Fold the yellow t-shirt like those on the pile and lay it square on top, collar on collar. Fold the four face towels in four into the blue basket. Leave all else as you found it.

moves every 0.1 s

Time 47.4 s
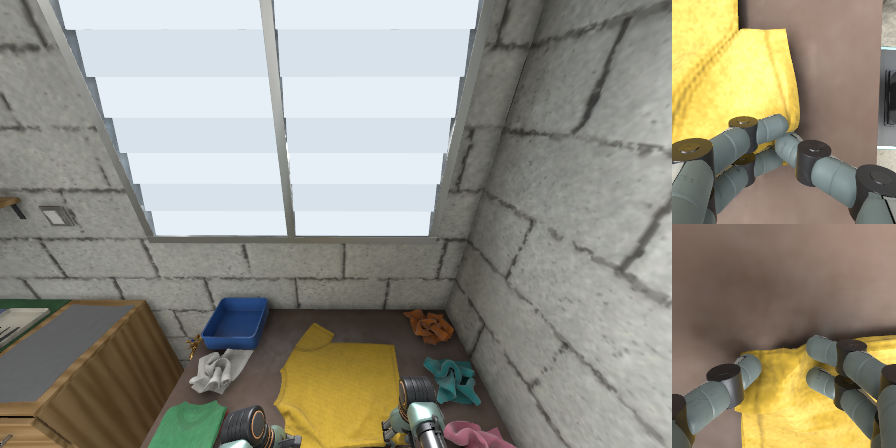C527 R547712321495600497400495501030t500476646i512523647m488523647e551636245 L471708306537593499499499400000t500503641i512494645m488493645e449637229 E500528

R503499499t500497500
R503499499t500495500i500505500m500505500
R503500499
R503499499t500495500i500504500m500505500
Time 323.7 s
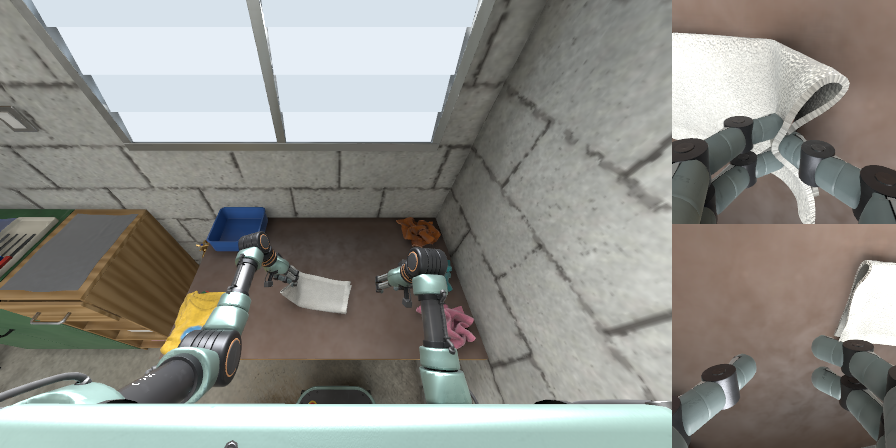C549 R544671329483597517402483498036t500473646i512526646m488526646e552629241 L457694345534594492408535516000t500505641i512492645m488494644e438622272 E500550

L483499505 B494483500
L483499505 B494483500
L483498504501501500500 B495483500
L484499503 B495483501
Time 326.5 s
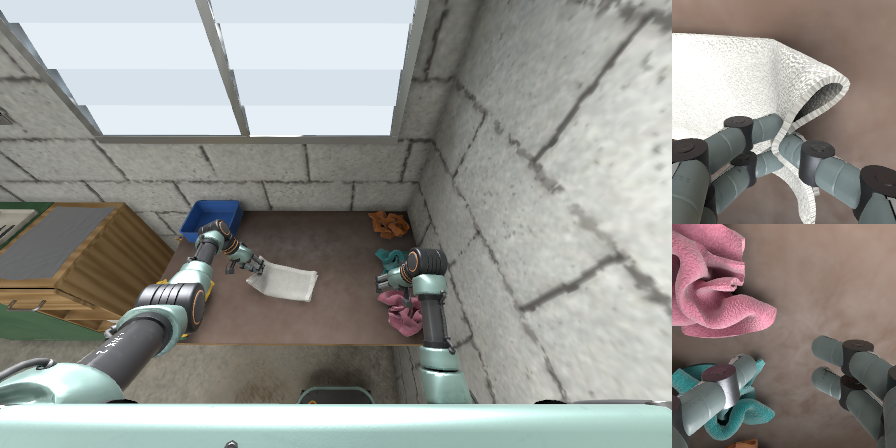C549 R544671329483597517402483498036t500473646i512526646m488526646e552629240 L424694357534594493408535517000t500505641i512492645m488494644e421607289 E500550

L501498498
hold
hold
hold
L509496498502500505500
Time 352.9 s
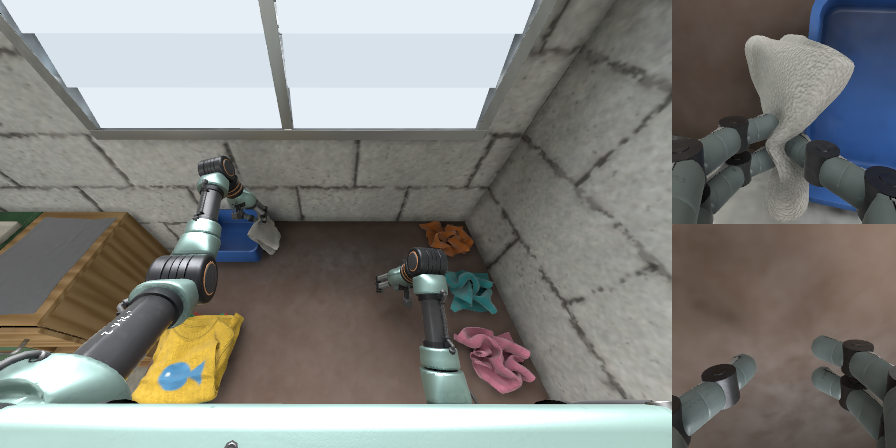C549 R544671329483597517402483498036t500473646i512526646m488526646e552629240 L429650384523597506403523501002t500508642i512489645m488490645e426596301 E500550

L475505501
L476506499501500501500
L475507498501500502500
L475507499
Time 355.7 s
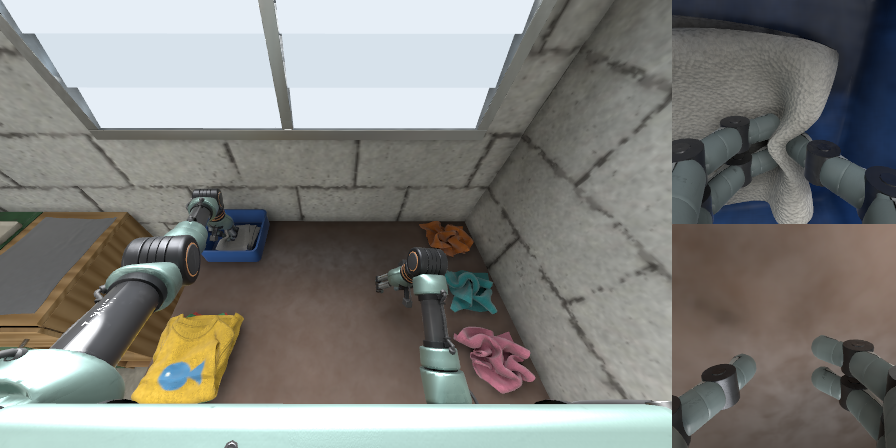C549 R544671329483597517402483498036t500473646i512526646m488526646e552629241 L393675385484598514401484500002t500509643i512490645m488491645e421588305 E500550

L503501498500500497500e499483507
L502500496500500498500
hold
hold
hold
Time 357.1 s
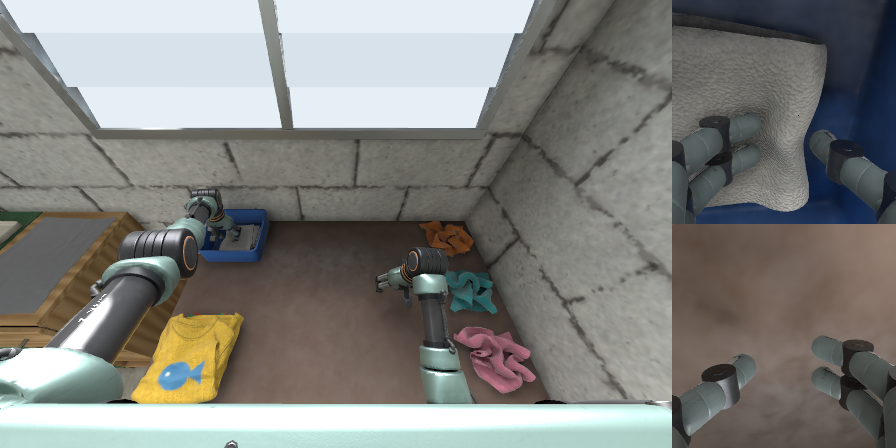C549 R544671329483597517402483498036t500473646i512526646m488526646e552629241 L394675385487598514401487500031t500525646i512476646m488476646e421585306 E500550

L502499498e501494503
Lm500499501
L503499498i500497502
Lm500500501
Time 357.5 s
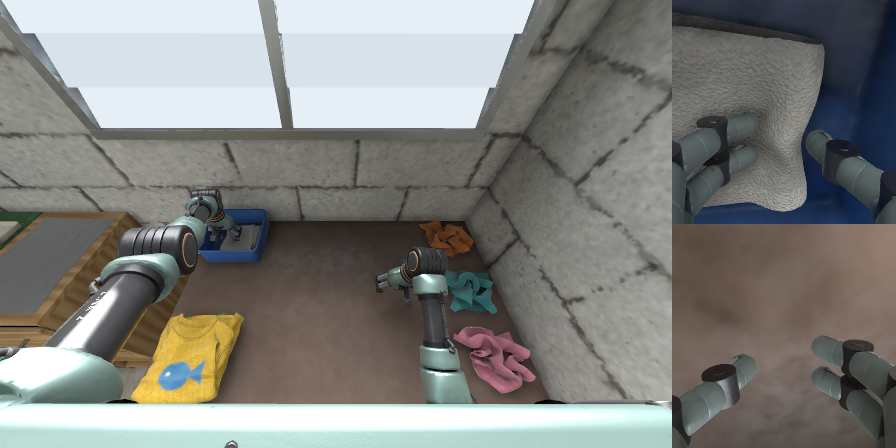C549 R544671329483597517402483498036t500473646i512526646m488526646e552629241 L394675385487598514401487500030t500523646i512476646m488476647e421584307 E500550

L502500497i500498502m500501501
Li500498501m500501500
Li500498501
Li500498501
hold
Li500498501m500501500
L501497498500500499500t500501500i500497501m500499500e499504498
L501491497499500497500e497510494
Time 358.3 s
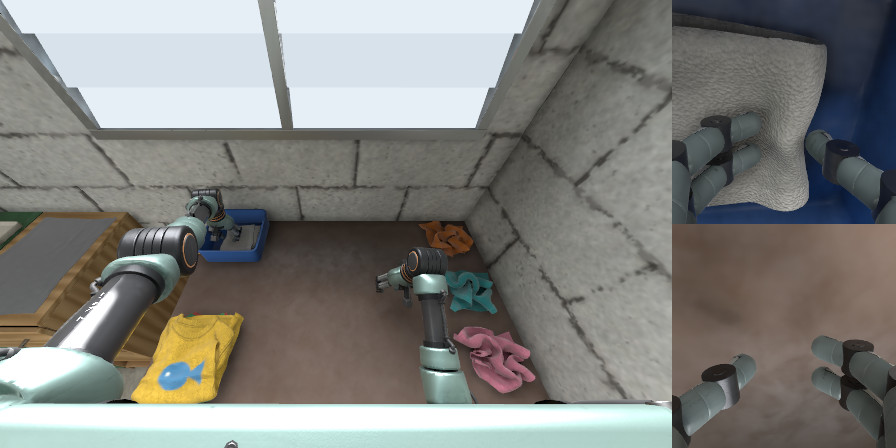C549 R544671329483597517402483498036t500473646i512526646m488526646e552629241 L394675385488598513401488500029t500523646i512477647m488477647e420586306 E500550

L501485497498500496500m500499500
L501482497498500496500
L502478497499500497500t500501500i500499500m500499500
L505474494499500497500i500501499
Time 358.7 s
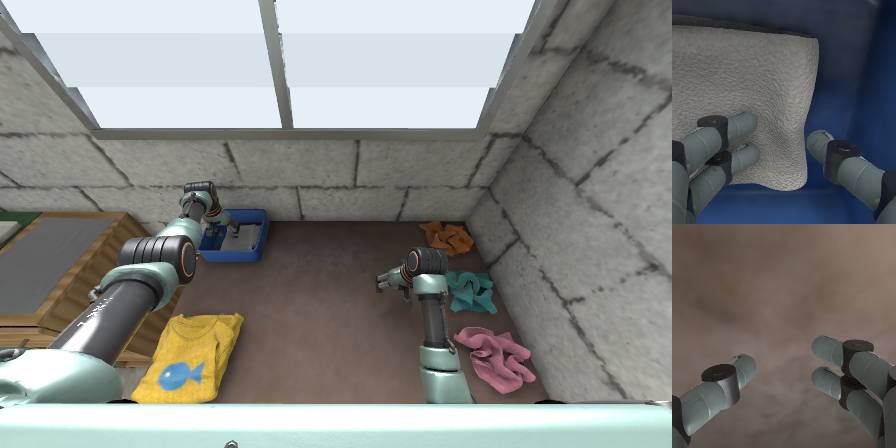C549 R544671329483597517402483498036t500473646i512526646m488526646e552629240 L395669384493599511400493500031t500524646i512475648m488477647e419589303 E500550

L508470492498500497500
L509468492498500497500
L509468493498500496500
L509469493498500496500
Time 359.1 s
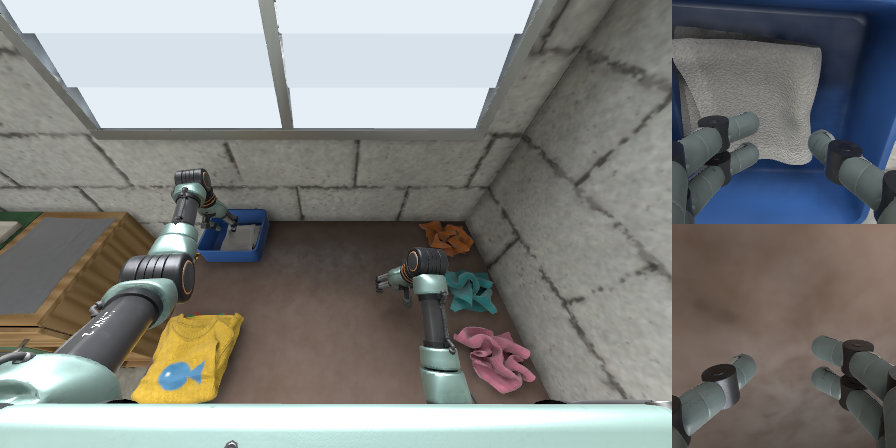C549 R544671329483597517402483498036t500473646i512526646m488526646e552629241 L398657382498600508400498500032t500525646i512476647m488476647e417595299 E500550

L507474495
L504486497
L502496498
hold
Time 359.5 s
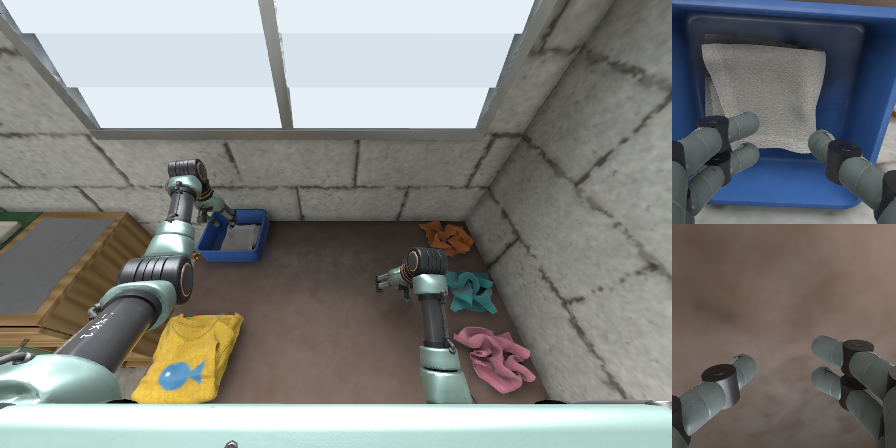C549 R544671329483597517402483498036t500473646i512526646m488526646e552629241 L400650380500600507400500500032t500525646i512476647m488476647e417596298 E500550

hold
R500498499 L500497499
R500493499e500493502 L501492499e500491502
R501485499e500485502 L501485498e500483502
R501478499e500478502 L501477498e500477501
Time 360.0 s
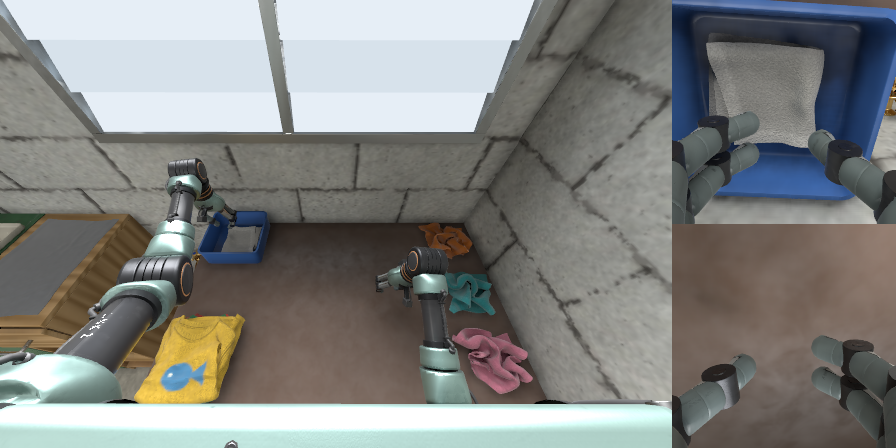C549 R544671329483597517402483498036t500473646i512526646m488526646e552630240 L400650380500600507400500500032t500525646i512476647m488476647e417597298 E500550

R501473499e500478502 L500473498e500475502
R500471499e499477503 L500470499e499474502
R500475499e500478502 L501474499e500475502
R500478499e500478502 L501477499e500476502
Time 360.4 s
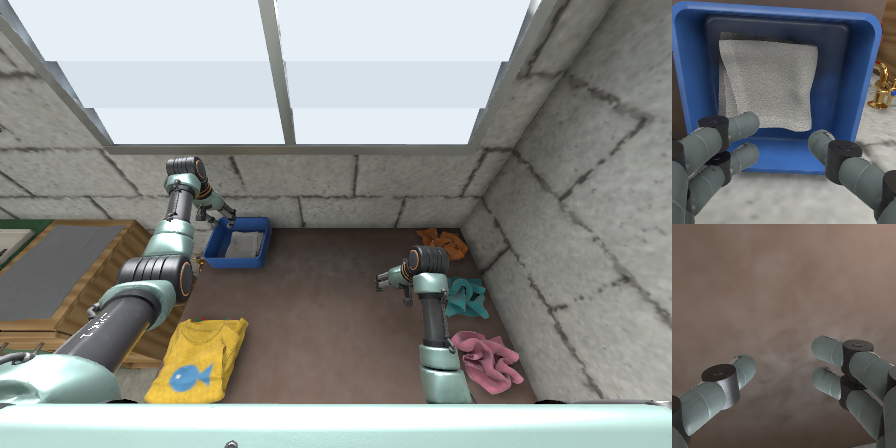C549 R544669329483597517402483498036t500473646i512526646m488526646e551630241 L400649381500600507400500500032t500525646i512476647m488476647e417597298 E500550

R501478499e501478501 L501477499e500476502
R501478499e501478502 L501477498e500476501
R501477499e501478501 L501477498e500476501
R501478498e500478501 L501478498e500476502
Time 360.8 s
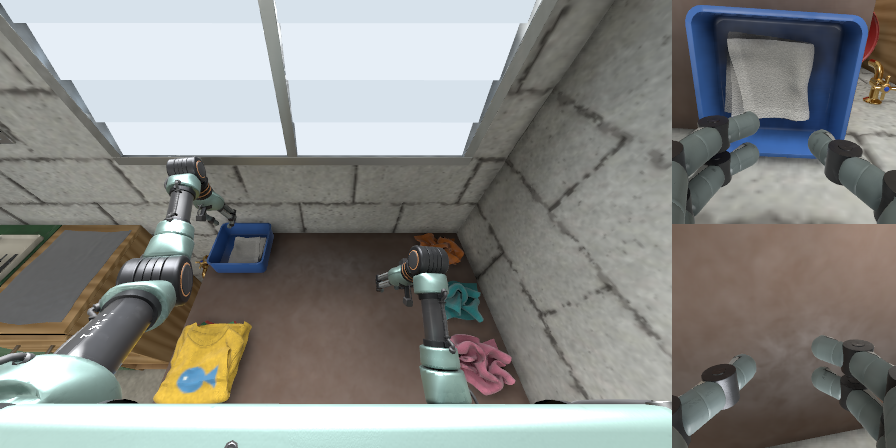C549 R544669329483597517402483498036t500473646i512526646m488526646e552630241 L400649380500600507400500500032t500525646i512476647m488476647e417597298 E500550

R501482499e501478500 L500482499e501476502
R500491499e501485501 L500490499e501483502
R500497499
hold
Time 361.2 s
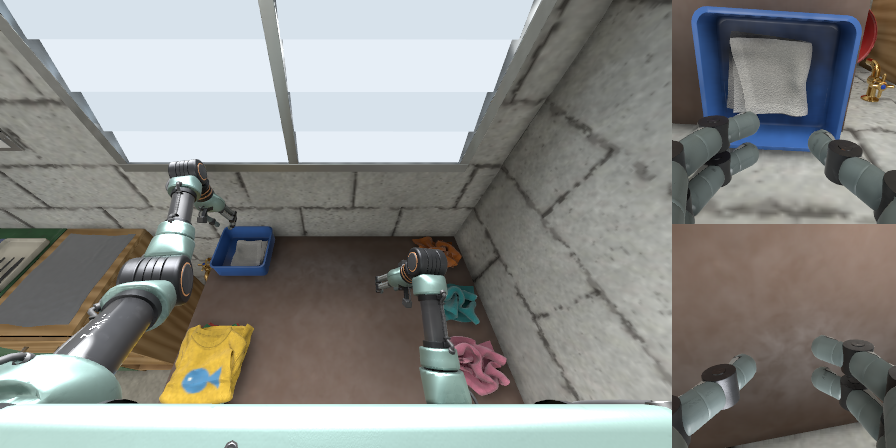C549 R544671329483597517402483498036t500473646i512526646m488526646e552629241 L400651381500600507400500500032t500525646i512476647m488476647e417596298 E500550

hold
hold
R501499499500501500500i500501500m500501500 L502498497500499499500
R501500501499506500500t500498500i500502500m500502500 L506502494501493498500t500504500i500496500m500496500
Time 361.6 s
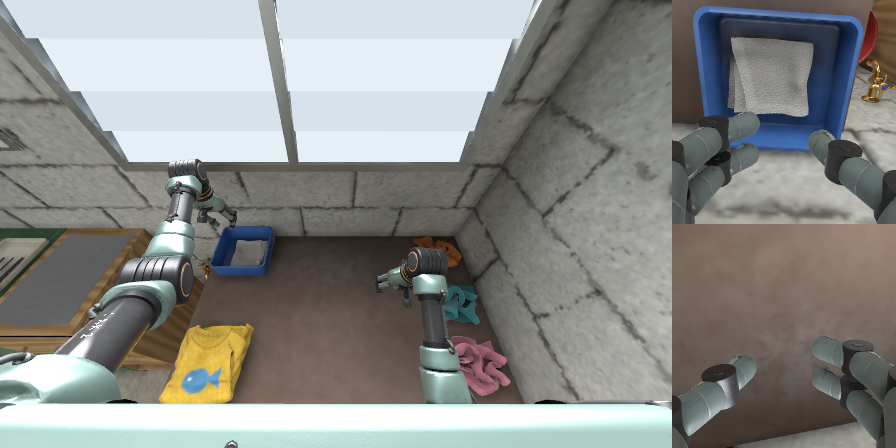C549 R544671329483597517401483500037t500473646i512526647m488526647e552629240 L401651380500600507400500498032t500525646i512476647m488476647e417596298 E500550

R502500503498511501500 L511507492502487496500
R502500504497514501500 L513509491503483495500
R503501504497515501500 L514509490502482495500
R502501504497515502500 L514508489502483495500
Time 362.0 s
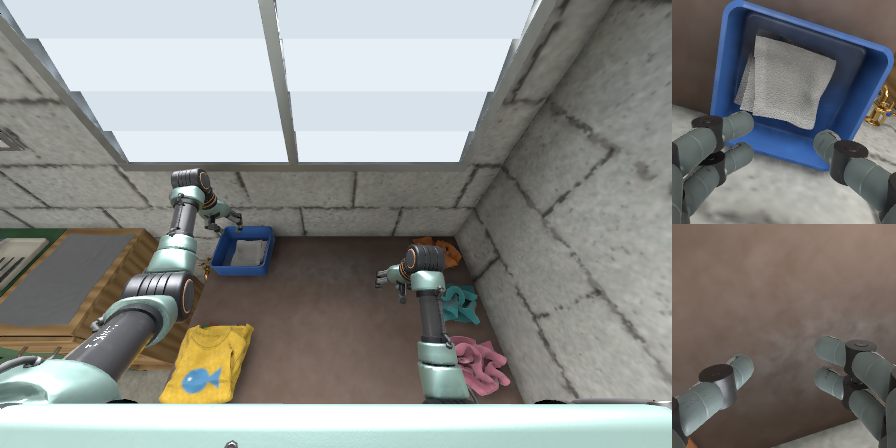C549 R545672331485598516404482520040t500471646i512528647m488528647e551629243 L406655377505599511404507475039t500529646i512472647m488472647e417602293 E500550

R503501504497515502500 L515508488501483494500
R503501503497514501500 L515508487501484494500
R503501503498514501500 L516507487501484493500
R502500504498514501500 L516506486500484493500
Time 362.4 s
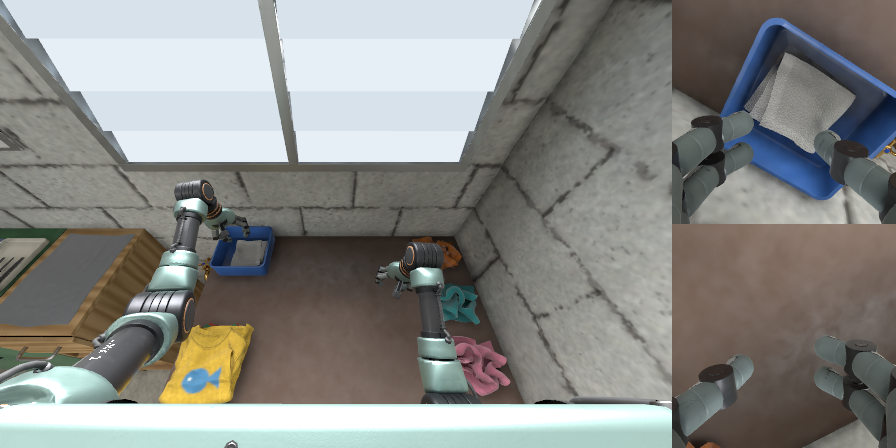C549 R545673333486598515411481540040t500471646i512528647m488528647e552629245 L412659372511598514413516453040t500529646i512472647m488472647e417609286 E500550

R502500504497515501500 L515506485500483493500
R502500504497515501500 L516506485499484493500
R503501503498514501500 L517505484499484493500
R503501504498515501500 L518504483499484493500
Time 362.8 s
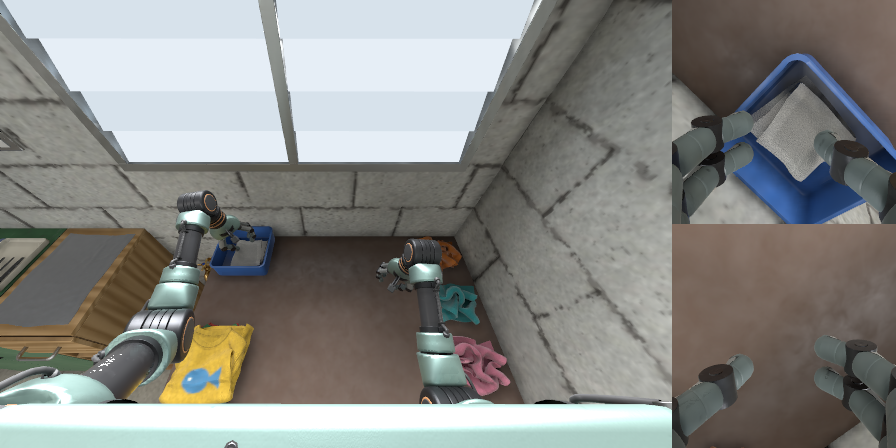C549 R546673335488598514421482559040t500471646i512528647m488528647e552629247 L419661366517597516429523434040t500529646i512472647m488472647e417614279 E500550

R503501504498515501500 L518503482498484492500
R502500504498514501500 L517502482498485492500
R502500504498514501500 L517502481497485492500
R503500503497515501500 L518502480497485492500
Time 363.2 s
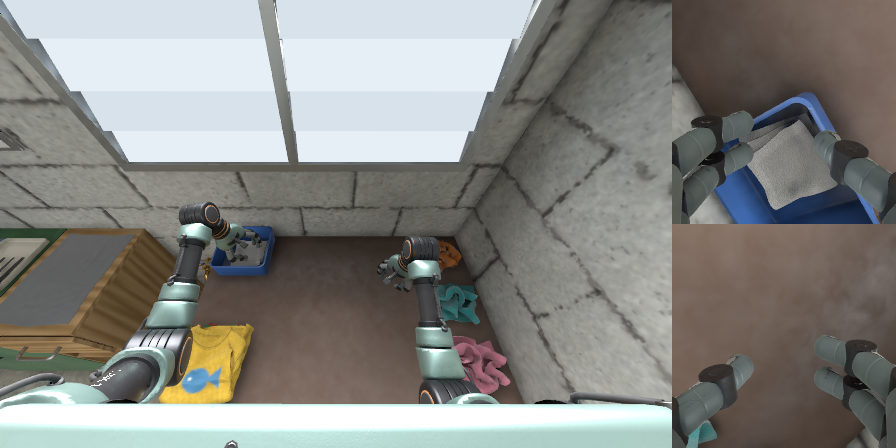C549 R547674337489599513436483575040t500471646i512528647m488528647e552628250 L426663359523596517448527419040t500529646i512472647m488472647e416618271 E500550

R503500503498515501500 L518501480497485492500
R503500504498515501500 L519500479496485492500
R503500504498515501500 L519499479496485492500
R503500504498515500500 L519499477495485491500
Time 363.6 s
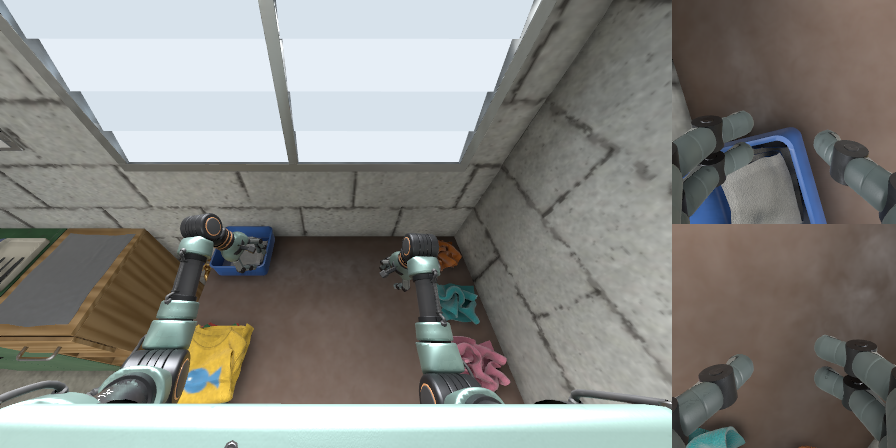C549 R548674339491599512454485588040t500471646i512528647m488528647e553628253 L434663351530594518470528409040t500529646i512472647m488472647e417622263 E500550

R503500504498515500500 L519498477495486491500
R502500504498515501500 L518497476494486491500
R502500503498515501500 L519496476494486491500
R502500503499514501500 L519495475493486491500
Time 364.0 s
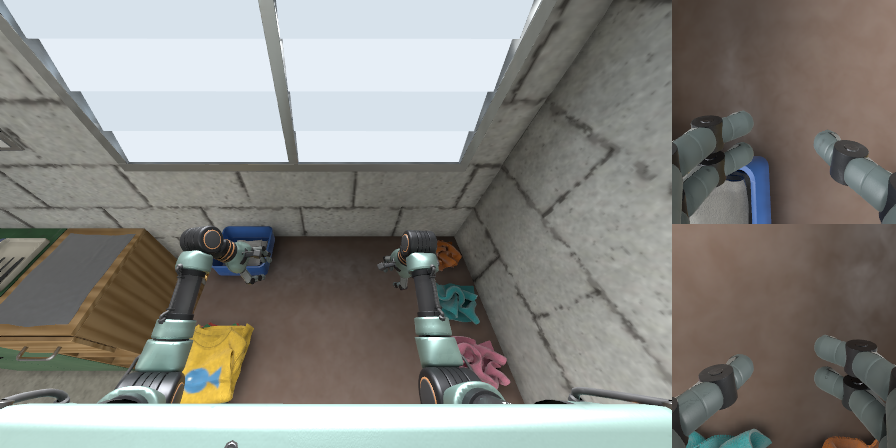C549 R549675341493599511474488596040t500471646i512528647m488528647e553627255 L442662341538591518493522403040t500529646i512472647m488472647e416624254 E500550

R502500503499513500500 L518495476494488492500
R502500502499509500500 L512497484496492495500
R501499500
hold
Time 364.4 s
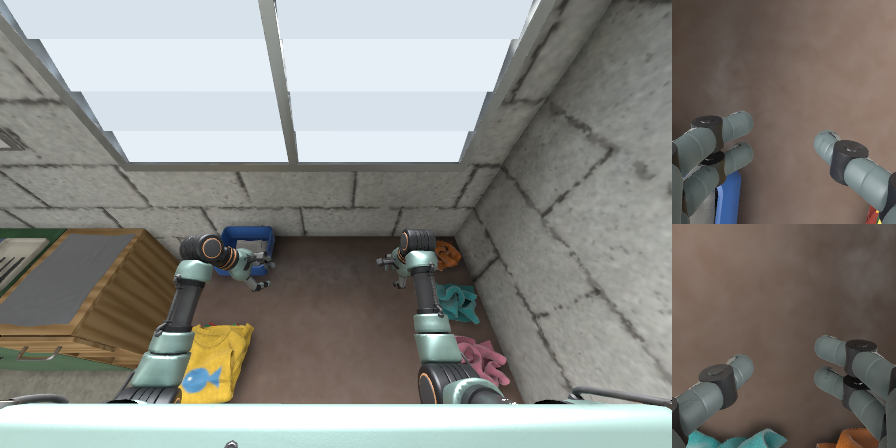C549 R549675342493599511484489598040t500471646i512528647m488528647e553627257 L446661336542589517504517402040t500529646i512472647m488472647e416625248 E500550

hold
hold
B497494500
B491484500
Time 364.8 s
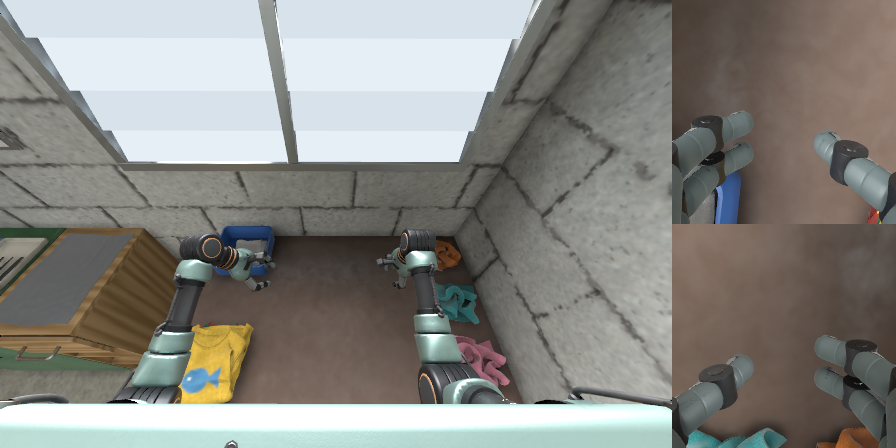C549 R550675341494599510484489598040t500471646i512528647m488528647e554627256 L446661336542589517503517402040t500529646i512472647m488472647e417625248 E500550

B483473500
B477463501
B472454501
B468447501
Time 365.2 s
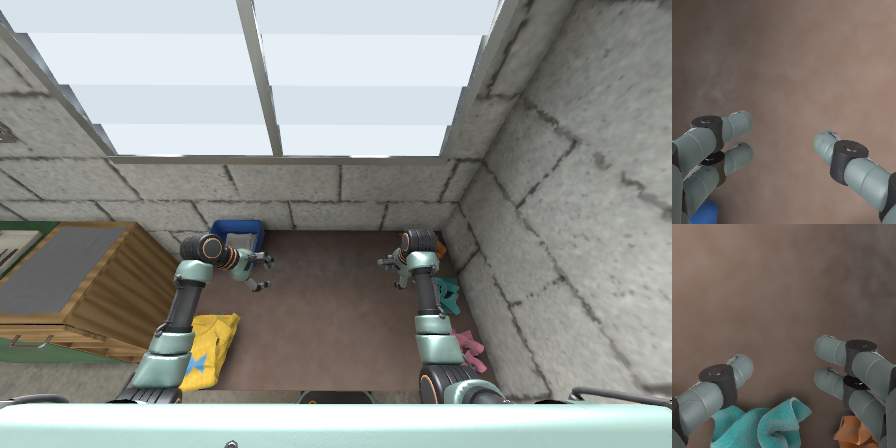C549 R550675341494599510484489598040t500471646i512528647m488528647e552627257 L446661335542589517503517402040t500529646i512472647m488472647e415625249 E500550

B466444500
L500499500 B466444500
B467445500
B469448501
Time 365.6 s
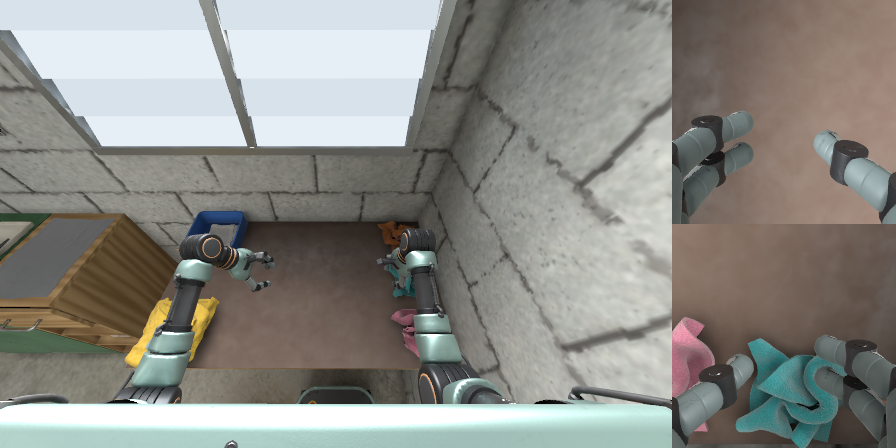C549 R549675342493599511484489598040t500471646i512528647m488528647e550627258 L445661336542589517503517402040t500529646i512472647m488472647e413625250 E500550

R499499500 B473454501
B478464500
B484475500
B491486500
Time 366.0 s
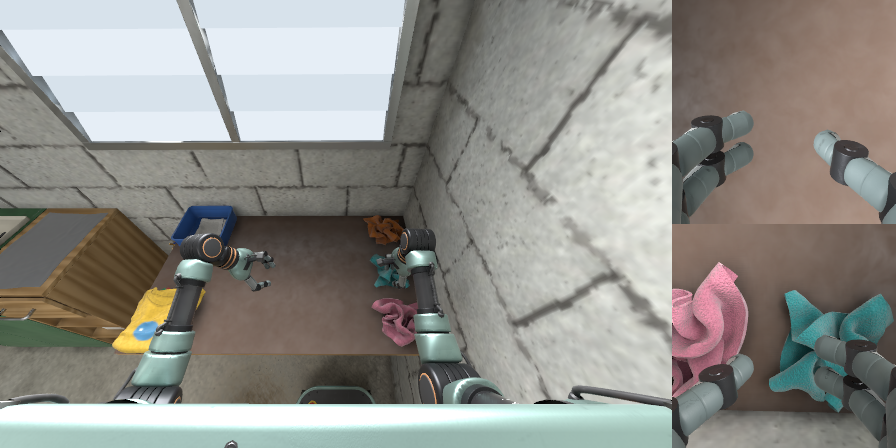C549 R548675343493599511484488598040t500471646i512528647m488528647e551627258 L445661337542589517503517402040t500529646i512472647m488472647e414625250 E500550

hold
hold
hold
hold
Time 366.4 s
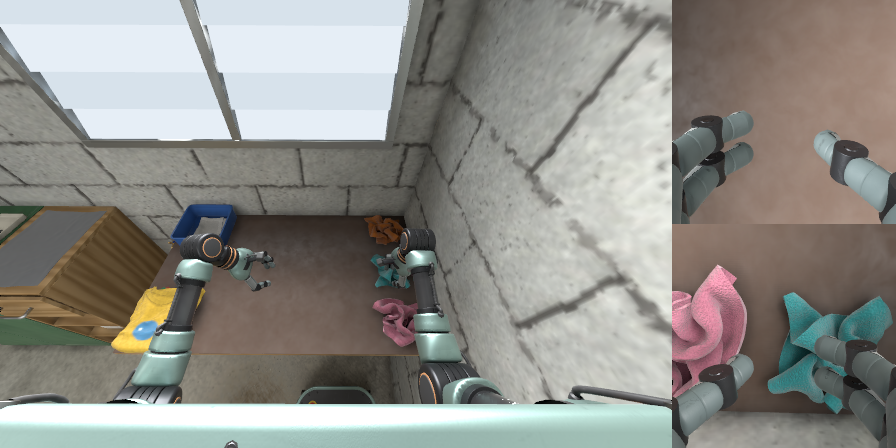C549 R550675342494599510484489598040t500471646i512528647m488528647e554627256 L446661336542589517503517402040t500529646i512472647m488472647e418625248 E500550

hold
hold
hold
hold
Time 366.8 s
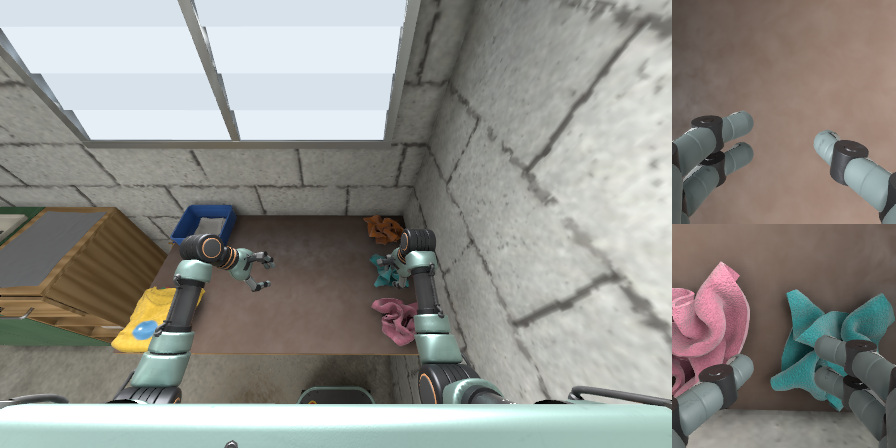C549 R549675342493599511484488598040t500471646i512528647m488528647e552627257 L445661336542589517503517402040t500529646i512472647m488472647e416625249 E500550

hold
hold
hold
B507500500
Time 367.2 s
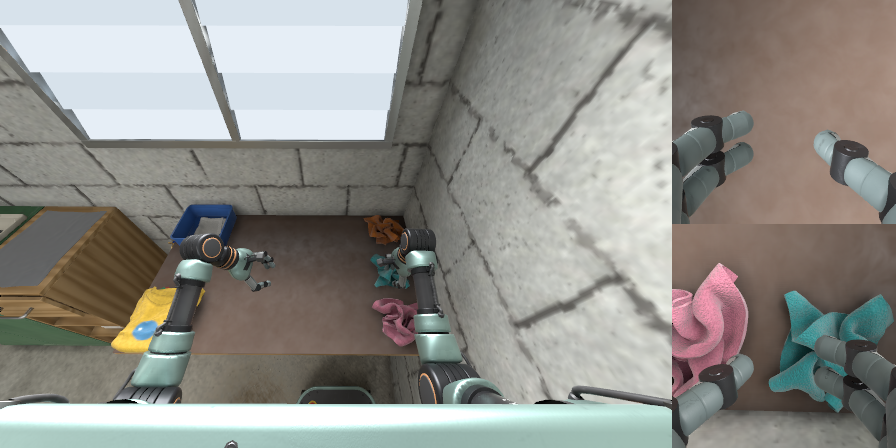C549 R550675342494599511484489598040t500471646i512528647m488528647e553627256 L446661336542589517503517402040t500529646i512472647m488472647e416625248 E500550

B521501500
B536502500
B547503500
B550503500
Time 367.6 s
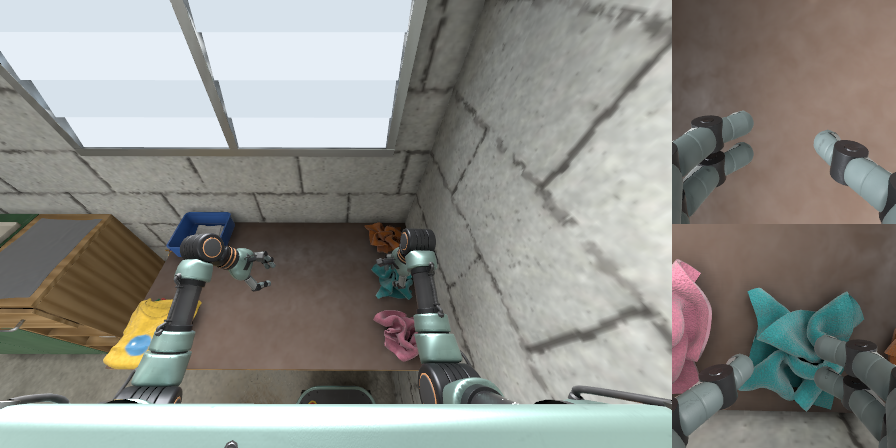C549 R549675343493599511484488598040t500471646i512528647m488528647e553627256 L445661337542589517503518402040t500529646i512472647m488472647e416625247 E500550

B547503500
B536502500
B519501500
hold
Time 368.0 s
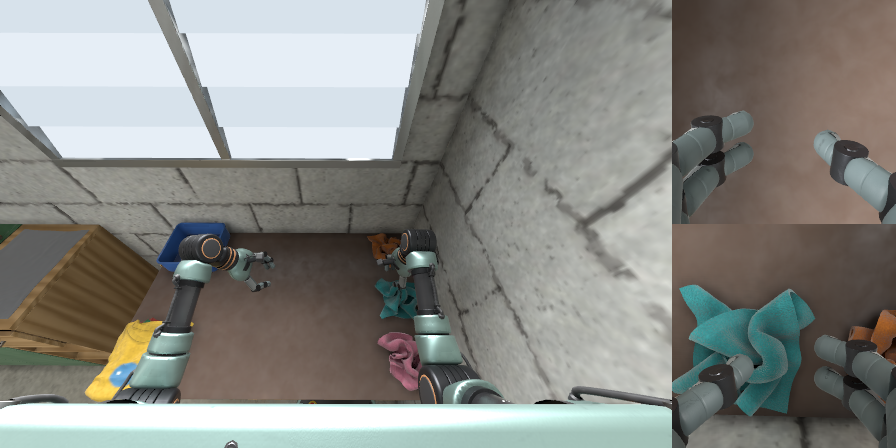C550 R550675339494599510484489598040t500471646i512528647m488528647e553627252 L446661334542589516503517401040t500529646i512472647m488472647e416625244 E500550

hold
hold
hold
hold
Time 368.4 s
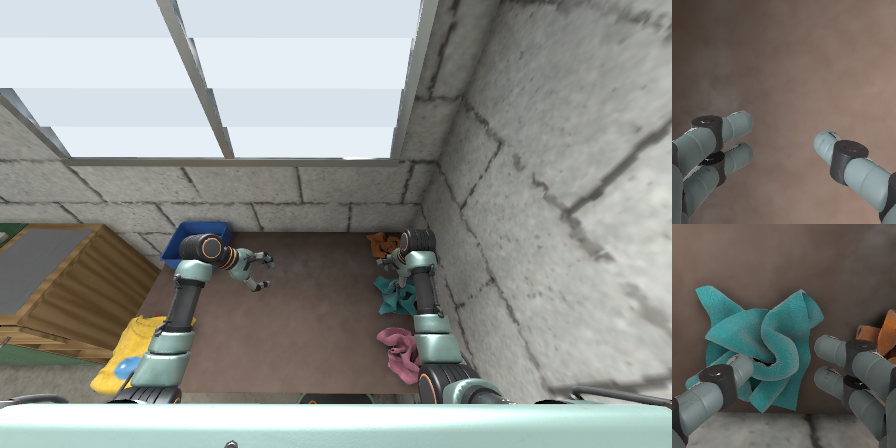C549 R549675343493599511484488598040t500471646i512528647m488528647e553627258 L445661337542589517503518402040t500529646i512472647m488472647e416625250 E500550

hold
hold
hold
hold
